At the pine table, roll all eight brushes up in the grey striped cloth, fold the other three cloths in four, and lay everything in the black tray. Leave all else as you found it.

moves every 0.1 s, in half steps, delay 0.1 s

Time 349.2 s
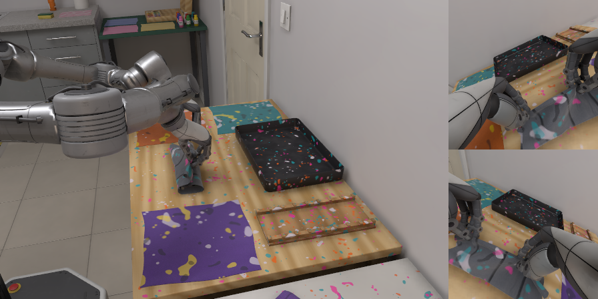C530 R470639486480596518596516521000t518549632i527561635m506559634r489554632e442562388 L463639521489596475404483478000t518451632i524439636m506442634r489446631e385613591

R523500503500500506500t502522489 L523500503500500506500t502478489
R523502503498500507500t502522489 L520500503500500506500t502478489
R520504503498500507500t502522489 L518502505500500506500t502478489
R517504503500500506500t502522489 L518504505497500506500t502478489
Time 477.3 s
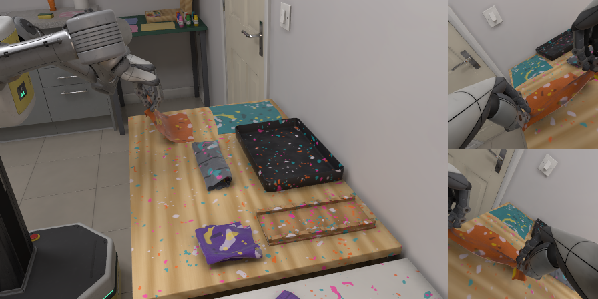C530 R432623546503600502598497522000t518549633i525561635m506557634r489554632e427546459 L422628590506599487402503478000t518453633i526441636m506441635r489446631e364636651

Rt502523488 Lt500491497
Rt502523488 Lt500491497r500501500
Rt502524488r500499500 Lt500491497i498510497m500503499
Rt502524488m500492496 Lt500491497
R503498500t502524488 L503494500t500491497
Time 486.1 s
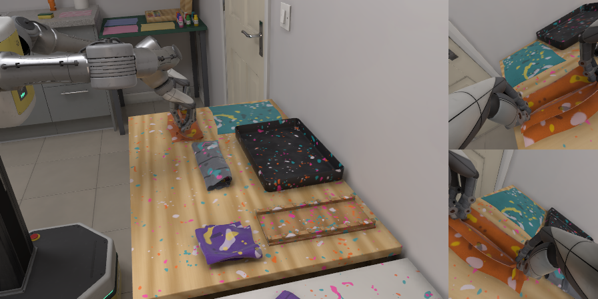C530 R455645551487599499597513522000t518549633i526559636m507557635r489553631e431563463 L448645596490598484403486478000t518452634i526442636m506442636r489449632e372609666

R497516500502500496500t502524488 L497514500t501489496i497511496
R499510499t502524488 L499510499500500497500t501489496
Rt502524488 Lt501489496
Rt502524488 L500500500501500499500t501489496i498511496m500505498
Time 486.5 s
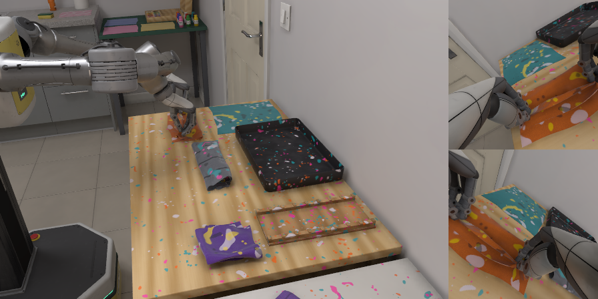C530 R455649551489599499597511522000t518549633i526559636m507557635r489553631e431566463 L448649596492598484403489478000t518452634i525442636m506442636r489449632e370612666

Rt502524488 Lt501489496
Rt502524488 Lt501489496
Rt502524488 L497500500t501488495
Rt502524488 Lt501488495
Rt502523489m499493497 Lt501489496
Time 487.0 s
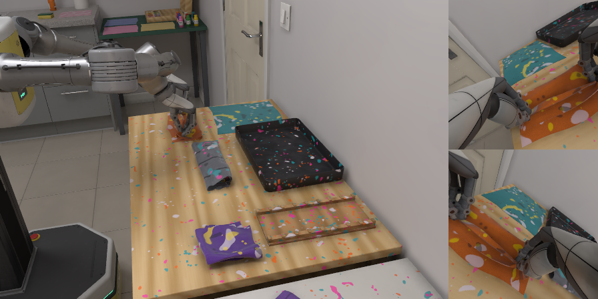C530 R456649551489599499597511522000t518549633i526559636m507557635r489553631e431566463 L448649596493598484403490478000t518452634i526444636m506443636r489449632e370612666

R496500498500500497500t501514494i496489495m499496498r500503500 Lt500494498i498505498m500502499r500497500
Rt499500499i498496498m499500499r500506500 Lt500501500i499501499m501501499r500494500
R496500498t498489502i499504500m500506501r500506499 L496498498t499508500i499493500m501496499r500489500
R496498498t498491502i499500500m500503501r500506500 L493498498501500499500t499505500i499499499m501499499r500495500
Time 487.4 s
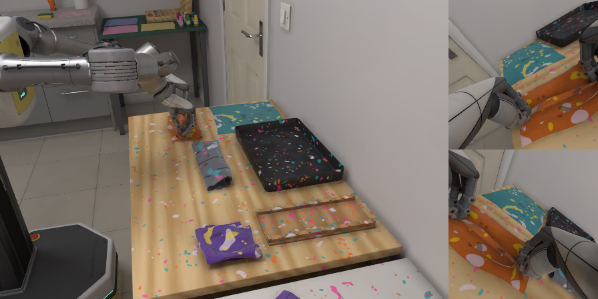C530 R455649551490600499597510522000t518548633i525560636m506558634r489556631e431566463 L448649596493598484403490478000t518454634i525443636m506442636r489445632e370612666

R493498498500500497500t498489502i499504500m500506501r500507500 L493498498500500497500t499507500i500495499m500496500r500495500
R493498498t499495500i500501500m500502500r500505501 L493498498500500497500t499503501i500499500m500498501
R492498497500500497500t499495500i500505500m500505500r500506500 L493498498t499505500i500495500m500495500r500495500
R492498497500500497500t500500499i500501500m500501500r500501500 L493498498500500497500t500502500i500497500m500497500r500497500
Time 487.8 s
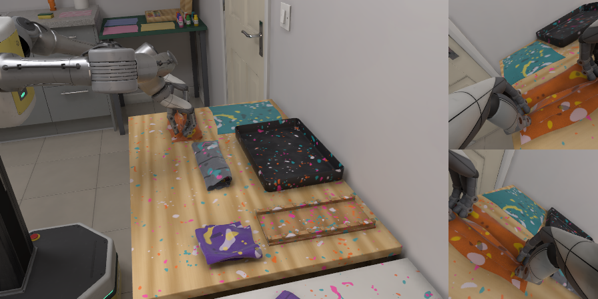C530 R454649551491600499597509522010t516537635i525563635m506563635r489564631e431566463 L447649596494599484403491478006t517461634i525439635m507439635r489438632e369612667

R493498498502500496500t500497500i500504500m500504500r500504500 L494498497t499505500i500495500m500495500r500495500
R494494500t500499500i500502500m500502500r500502500 L493496498502500496500t500502500i500498500m500499500r500498500
R493486498502500496500t499495500i500505500m500505500r500505500 L493488498502500496500t499504500i500496500m500496500r500496500
R493476498502500493500t500498500i500502500m500502500r500502500 L493478498502500493500t500502500i500498500m500498500r500498500
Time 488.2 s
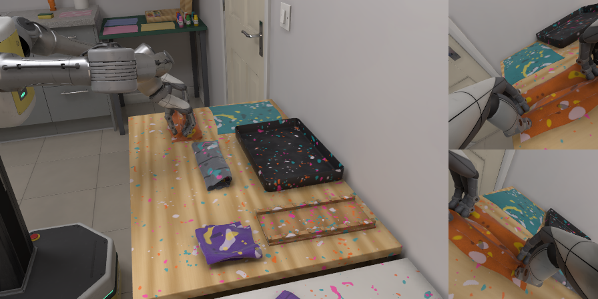C530 R453649551494600500597506522016t516535634i525567635m507567635r489567631e431565463 L446649596497599485403494478014t516465634i525434635m507434635r489434632e368613667

R493466498502500493500t499495500i500504500m500504500r500504500e497476494 L493464496502502493500t499505500i500495500m500495500r500495500
R493460498502500493500t500499500i500501500m500501500r500501500e497472497 L494460497502500493500t500502500i500498500m500498500r500498500
R494466497500500494500t499496500i500505500m500504500r500504500 L494464497502500493500t499504500i500495500m500495500r500496500
R496474498500500494500t499493500i500507500m500507500r500507500 L496474498t499506500i500493500m500493500r500494500
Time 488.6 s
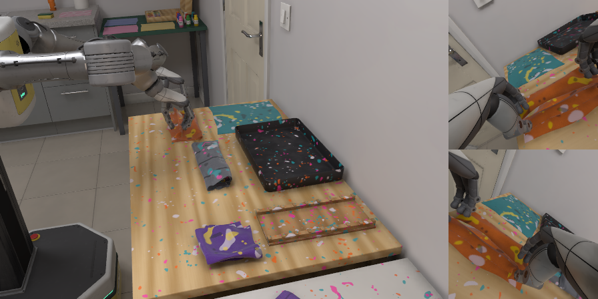C530 R453642550499600502598501522023t515531634i525570635m507570635r489571631e431561462 L445642595502599486402499478022t515469634i525430635m507430635r489430632e368611668

Rt499492500i500508500m500508500r500508500 Lt499509500i500492500m500491500r500491500
Li500494500m500494500
hold
Lt500501500
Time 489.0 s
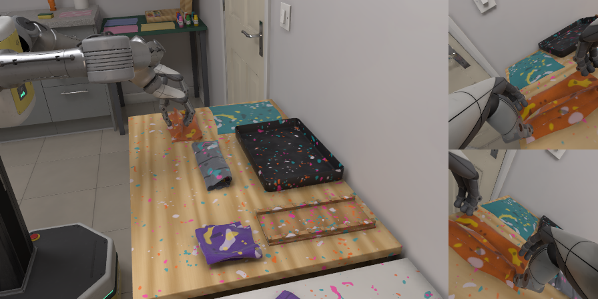C530 R452640550501600502598499522039t514523634i525578636m507578635r489579631e430559462 L445640595503599486402500478039t514477634i525422635m507422635r489421632e368610668

R499498499501500501500 L499498499
R503500503504500504500 L504500496500500503500
R510502507508500509500 L512502489498500504500
R517506512512500513500 L517506483497500508500
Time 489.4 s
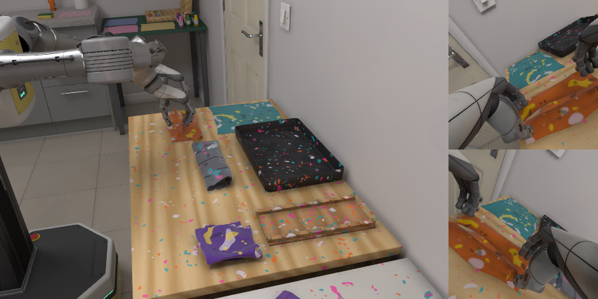C530 R453640551498600503598501522040t514523634i525579636m507579635r489579631e430559461 L446640595502599486402499478040t514477634i525421635m507421635r489420632e369610668

R517508512514500514500 L520508483496500510500
R515510510512500513500 L517510486496500510500
R510514507510500513500 L512512489497500508500
R504520504504500510500 L503520494498498507500
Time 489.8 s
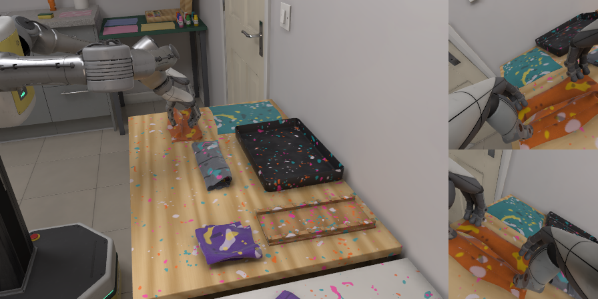C530 R456642554488599512597509522040t514523634i525579636m507579635r489579631e430563459 L450642592495598483403491479040t514477634i525421635m507421635r489420632e373610664

R499526501500500506500 L499524499498498507500
R494524500498500504500 L497524500498500504500
R494518500 L496518498
R492510497 L490510498500500500500
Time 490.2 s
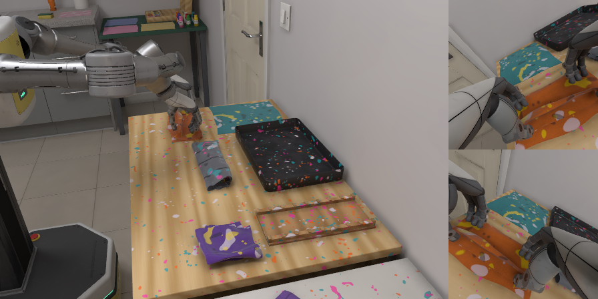C530 R456647554483598512596514522040t514523634i525579636m507579635r489579631e430567459 L450648591490598482403487478040t514477634i525421635m507421635r489420632e374612663

R487502495 L486502497
R480498494 L480498497e497498506
R475498494 L475498494
R470498495 L472498494
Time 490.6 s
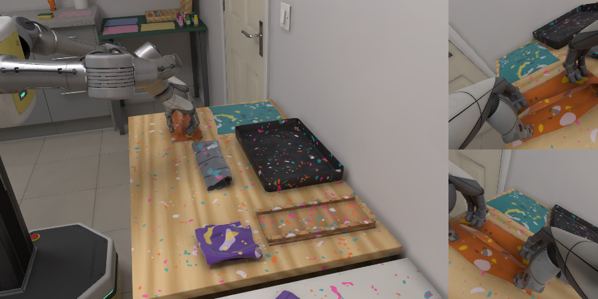C530 R453649553483598512597514522040t514523634i525579636m507579635r489579631e430567459 L447648591491598482403487478040t514477634i525421635m507421635r489420632e373613663

R469498494 L469500494
R469500494 L469500494
R469500494 L469498494
R472498494 L472498494
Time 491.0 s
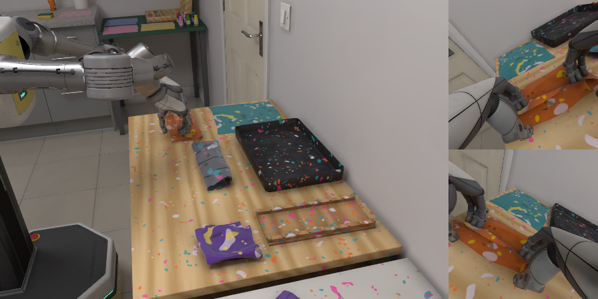C530 R447649552483598512597514522040t514523634i525579636m507579635r489579631e430567457 L441648589491598482403487478040t514477634i525421635m507421635r489420632e370614665

R472498494 L472500494
R470498492 L470500492
R470500492 L469498494
R472500494 L472498494
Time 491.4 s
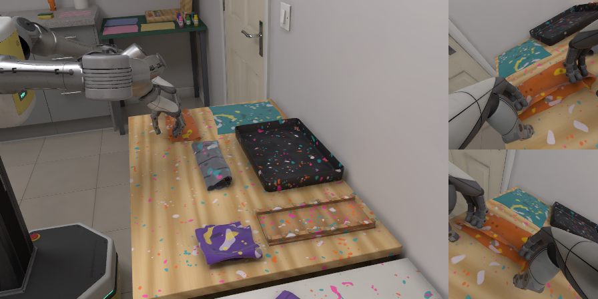C530 R441648551483598512597514522040t514523634i525579636m507579635r489579631e430567456 L435649588491598482403487478040t514477634i525421635m507421635r489420632e369615665

R470498495 L473498495
R473498495 L475500494
R476496495 L475496494
R476488495500500500500 L476488495
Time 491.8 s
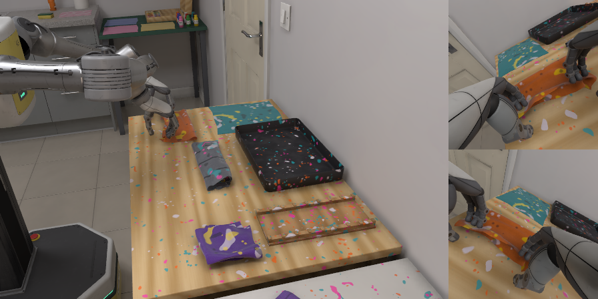C530 R436649550483598512597514522040t514523634i525579636m507579635r489579631e429567456 L430649587491598482403487478040t514477634i525421635m507421635r489420632e367617666

R476478495501500499500 L479478495501500499500
R479468495500500497500 L479468495500500497500e506484503
R482464495500500497500 L480464494500500497500e507480507
R483468497502500496500 L485468495500500497500
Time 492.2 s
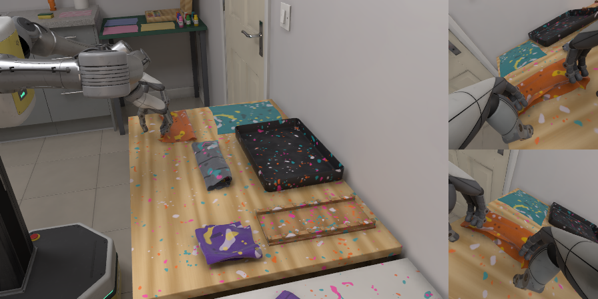C530 R431643549485598513597512522040t514523634i525579636m507579635r489579631e429563455 L425643586492598482403488478040t514477634i525421635m507421635r489420632e367614667

R489476497 L489476497
L494486500501500499500
hold
L499500499
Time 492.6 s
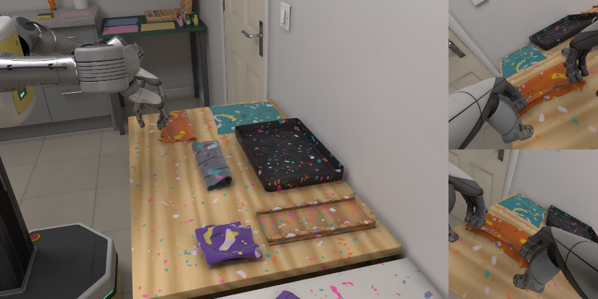C530 R430640548486598513597511522040t514523634i525579636m507579635r489579631e428562454 L424640586494598483403490478040t514477634i525421635m507421635r489420632e368613667

hold
R497498500
Lt500501500i500499500m500499500
R503498500t500499500i500501500m500501500r500501500 L503498500
R510500502500500497500i501500500m500500499r500501500 L510500502500502497500
R518502505500500494500i500501500m500501500r500501500 L518502505500502494500t500501500i500499500r500499500
